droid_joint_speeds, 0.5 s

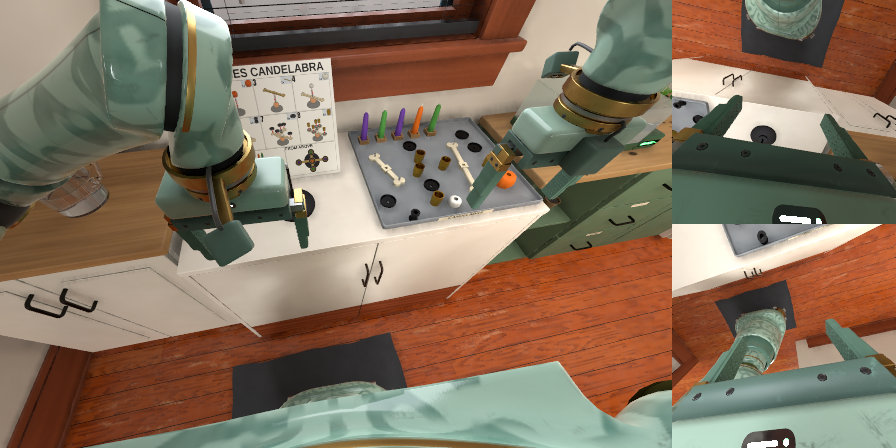R joints 104 73 -74 132 -122 130 -166, 360 -298 280, 1 1 -100, 1 -100 -1, 110. L joints 91 22 -66 127 155 -146 163, 340 68 263, 0 0 -100, 0 100 0, 110. Torso joints 278. Base. Head -8 55. Camera 162 -11 542, 57 -8 -82, -15 -99 0

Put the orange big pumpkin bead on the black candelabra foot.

[0.00, 0.00, 0.00, 0.00, 0.00, 0.00, 0.00, 0.00, 0.00, 0.00, 0.00, 0.00, 0.00, 0.00, 0.00, 0.00, 0.000, 0.123, -0.147, 0.405, 0.00, 0.00]
